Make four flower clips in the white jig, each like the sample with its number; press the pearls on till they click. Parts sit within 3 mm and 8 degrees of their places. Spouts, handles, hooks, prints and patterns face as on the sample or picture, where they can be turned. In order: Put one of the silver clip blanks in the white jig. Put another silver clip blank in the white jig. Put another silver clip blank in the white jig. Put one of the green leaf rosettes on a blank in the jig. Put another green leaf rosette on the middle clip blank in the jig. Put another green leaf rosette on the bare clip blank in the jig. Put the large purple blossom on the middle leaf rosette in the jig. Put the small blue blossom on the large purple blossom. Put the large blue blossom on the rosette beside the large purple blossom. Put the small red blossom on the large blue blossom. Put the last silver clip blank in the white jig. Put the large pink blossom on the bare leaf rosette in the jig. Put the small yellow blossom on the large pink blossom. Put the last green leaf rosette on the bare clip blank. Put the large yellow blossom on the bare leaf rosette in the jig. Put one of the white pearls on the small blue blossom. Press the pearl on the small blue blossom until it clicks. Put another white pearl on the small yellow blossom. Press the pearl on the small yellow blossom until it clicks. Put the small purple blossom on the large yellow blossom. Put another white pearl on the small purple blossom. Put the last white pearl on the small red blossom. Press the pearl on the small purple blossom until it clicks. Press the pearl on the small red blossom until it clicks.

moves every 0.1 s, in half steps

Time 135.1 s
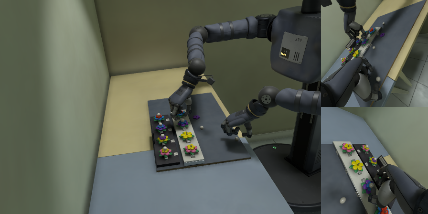C529 R508649487500600500419500442012t517528606i518567608m506543574r490540565l478539558e539589581 L559659461500600500591500459024t517481606i516426608m507457574r490460566l478461560e646602403

hold
R500506500i500499500r500500501
R499516502
R499520502t500501500i500499500
R499514502
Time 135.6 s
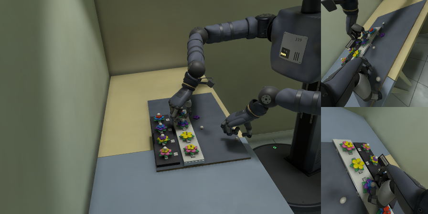C529 R508652487500600500419500442012t518527606i518566608m506543574r490540566l478539560e539591581 L559659461500600500591500459024t517481606i516426608m507457574r490460566l478461560e646602403

R500506500
R500502500
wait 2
Rt500504500i501495500
hold
Rt500504500i501495500
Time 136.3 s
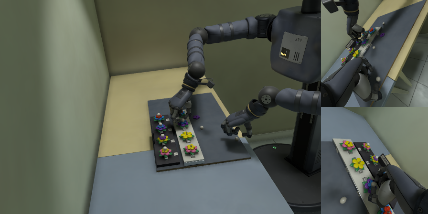C529 R508653487500600500419500442007t518531606i518562608m506543574r490540566l478539560e539591581 L559659461500600500591500459024t517481606i516426608m507457574r490460566l478461560e646602403

Ri500495500
Rt500502500i500495500
Rt500502500i500495500
Rt500499500i500499500
Rt500501498i500498498m500500498r500500499l501501499
Rm500500497r500500497l501500497
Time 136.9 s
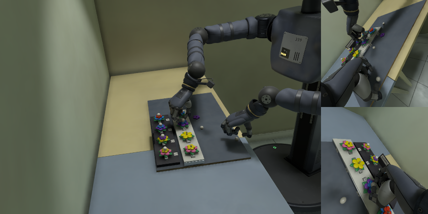C529 R508653487500600500419500442004t518532607i518558608m507543574r490540566l478539560e539591581 L559659461500600500591500459024t517481606i516426608m507457574r490460566l478461560e646602403

R500498500t501504498i501496498m500500497
R500496500t500503499m500500497r500500497l500500497
Rm500500497r500500497l500500497
Rm500500497
R500498500m500500497r500501498l500501498
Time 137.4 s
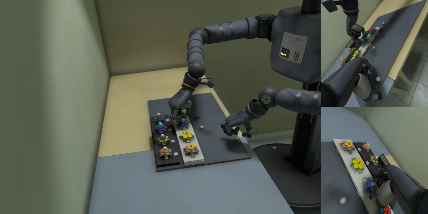C529 R508653487500600500419500442002t518533606i519558608m507544569r490540561l479539555e539591581 L559659461500600500591500459024t517481606i516426608m507457574r490460566l478461560e646602403

Rr500501498
hold
hold
R500502500
R500504500
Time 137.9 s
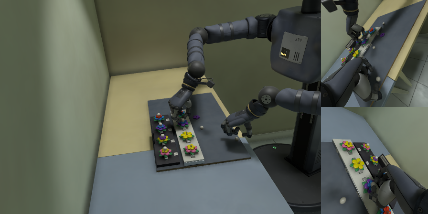C529 R508653487500600500419500442002t518533606i519558608m507544567r490541559l478540554e539591581 L559659461500600500591500459024t517481606i516426608m507457574r490460566l478461560e646602403

R502504501
hold
R500502500
hold
hold
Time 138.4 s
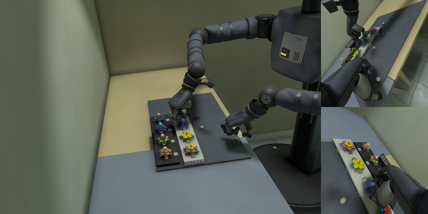C529 R508653487500600500419500442002t518533606i519558608m507544567r490541559l478540554e539591581 L559659461500600500591500459024t517481606i516426608m507457574r490460566l478461560e646602403

L500502500t501494500i501505500
L500504500t501491500
L500508500i501505500
L500510500t500498500i501505500
L500512500i500504500
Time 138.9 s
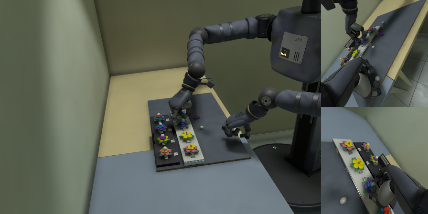C529 R508653487500600500419500442002t518533606i519558608m507544567r490541559l478540554e539591581 L559661461500600500591500459013t518473606i518433608m507457574r490460566l478461560e646603403

L500514500t500501500
L500514500t500498500
L500512500t500500499i501503499
L500508500t500497499i501505498m500500498r500499498l501499498
L500506500t500499500i500501500m499500500r500499500l501500500
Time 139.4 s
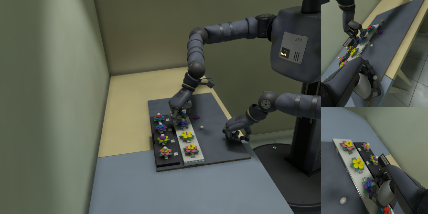C529 R508653487500600500419500442002t518533606i519558608m507544567r490541559l478540554e539591581 L559664461500600500591500459010t517472606i518438607m507457573r490460565l479461559e646605404

Lt500497500i500502500m500500499r500500499l501500499
Lt500500501i499497501m500500501r500500501l500500501
hold
hold
Rt500501499i500498499 Lt500495500i501505500
Rt499500500i500499500 Lt500495500i501505500
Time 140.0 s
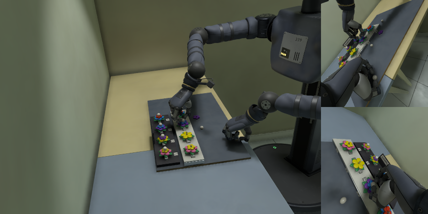C529 R508653487500600500419500442002t518533606i519558608m507544567r490541559l478540554e539591581 L559664461500600500591500459009t517470607i518436608m506457574r490459566l479461560e646605404

Rt500498500i500502500
Rt500496501i500503500 Lt500498500i500505500
Rt500495500i499505500 Li500505500
Rt500493501i499509500m500500502r500500502l500500501 Lt500503500i500501500
Ri499508500m500500504r500499503l500500503 Lt500500498i500501498m500500499r500500499l500500499
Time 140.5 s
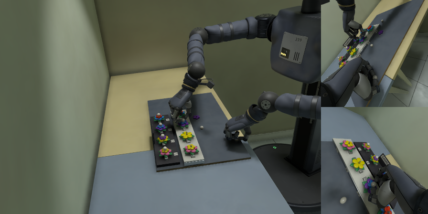C529 R508653487500600500419500442010t518528607i518563608m507544567r490541560l478540554e539591581 L559664461500600500591500459003t517467607i518442608m506457574r490459566l479461560e646605404

Rt499497500m500500505r500498503 Lt500498498m500500497r500500497l500500497
Rm500500505r500499503l500500503 Lt501496499i501503499
Rt500500499 Lm500500497r500500497
R500496500r500500502l500500502 L500496500t500498500m500500497r500500497l501499498
R500492500r500500502 L498490499t500498499i500504498m500500497l501499498
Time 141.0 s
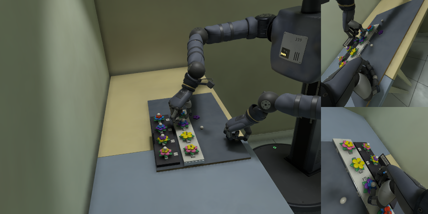C529 R508653487500600500419500442016t517525606i517569608m507543574r490540564l478540558e539591581 L559664460500600500591500459002t518467606i519442608m506457570r490460562l479461557e646605404

R503488502 L489486496500496500500t500497499i500504498m500500497r500499498l500499498
R506482506500498500500r500501502l501499501 L475484492500494500500m500499498r499499498l500500498
R511482513 L460484486500492500500
R518486524500496500500 L448482479500492500500
R525492533500496500500 L436478474500490500500
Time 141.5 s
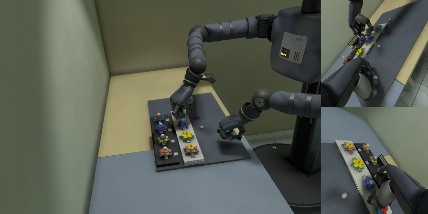C529 R511649490500600500420500440016t517525606i517569608m507543574r490540566l479539560e539589585 L551659457501600500593500465003t518467607i518442608m507456567r490459559l479460554e641604405

R533500538500496500500 L425476470499490502500
R538508543500494500500 L419476469499490502500e447486520
R542514548501494498500 L415474467500488500500
R540520547501494498500 L417476468500488500500
R536524542500494500500 L420478467499488502500
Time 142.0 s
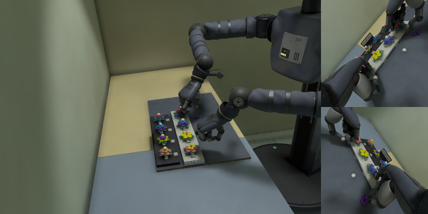C529 R521651502500600500423500436016t517525606i517569608m507543574r490540566l479539560e540590598 L529653448501600500597499475003t518467607i518442608m507456567r490459559l479460554e626601411

R529526533 L428482469499488502500
R521528524501496498500 L440486476499490502500
R513526514 L455492483499492502500
R508518507500498500500 L470496487500492500500
R503512502 L483498493
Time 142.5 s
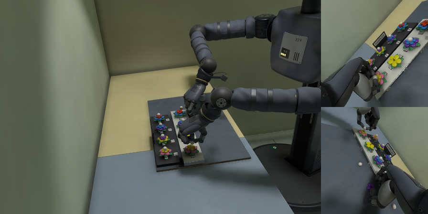C529 R526658508500600500425500434016t517525606i517569608m507543574r490540566l479539560e541593604 L514650442501600500599499483003t518467607i518442608m507456567r490459559l479460554e615600419

hold
L500500500499500502500
hold
hold
hold
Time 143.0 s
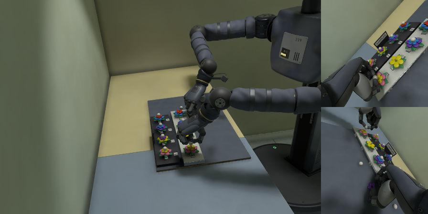C529 R526659508500600500425500434016t517525606i517569608m507543574r490540566l479539560e541594604 L513650442500600500599500484003t518467607i518442608m507456567r490459559l479460554e614600419

L500508500
L498514499
L498516499
L500512500
L502508501
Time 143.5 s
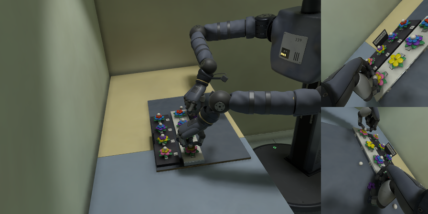C529 R526659508500600500425500434016t517525606i517569608m507543574r490540566l479539560e541594604 L513653442500600500599500484003t518467607i518442608m507456567r490459559l479460554e614601420

hold
hold
hold
Lt500498499i501502499
Lt500500501i500501500
Lt500502500i500498500
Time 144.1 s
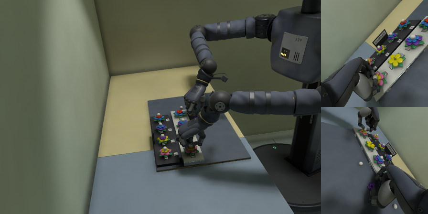C529 R526659508500600500425500434016t517525606i517569608m507543574r490540566l479539560e541594604 L513653442500600500599500484003t518467607i519442608m507456567r490459559l479460554e614602420

Lt500504501i499497500
Lt500504500i499496500
hold
Lt500500499i500497500m500501503r500500502l500500502
Lm500501505l501502503
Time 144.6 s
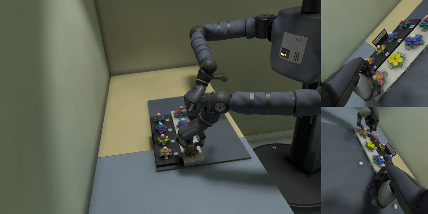C529 R526659508500600500425500434016t517525606i517569608m507543574r490540566l479539560e541594604 L513653442500600500599500484009t518471607i518438608m507456567r490459559l478460554e614602420

L500494500m500500506
L500488500m500500504r500500502l501501503e497484498
L500484500m500500503r500500502l500500502e499484497
L502484501r500500502
L502488501r500500502l500500502
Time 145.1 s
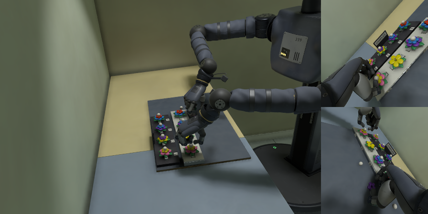C529 R526659508500600500425500434016t517525606i517569608m507543574r490540566l479539560e541593604 L513650442500600500599500484009t518470606i518436608m507457574r490459563l479461558e614599419

Lr500500502
hold
Lr500500501
Lr500501501
Lt499495500i500505500r500501501
hold
Lt500496500i501505500
